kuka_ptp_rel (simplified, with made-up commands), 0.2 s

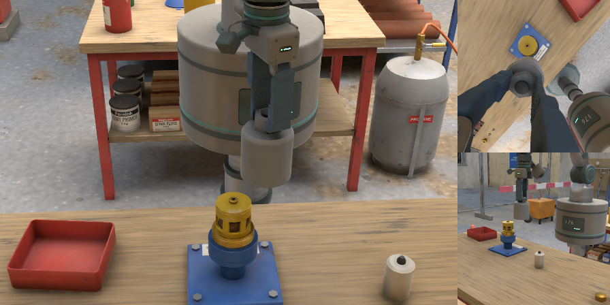R joints 17 25 107 0 48 -115, 526 -149 277, 0 0 -100, -99 -15 0, 39. Torso joints 267. Camera 1311 -430 721, -82 24 -53, 28 96 0

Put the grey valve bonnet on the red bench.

PTP_REL {A1 -2.32, A2 -1.00, A3 3.56, A4 0.00, A5 -2.56, A6 10.35}
GRIP(29.5)
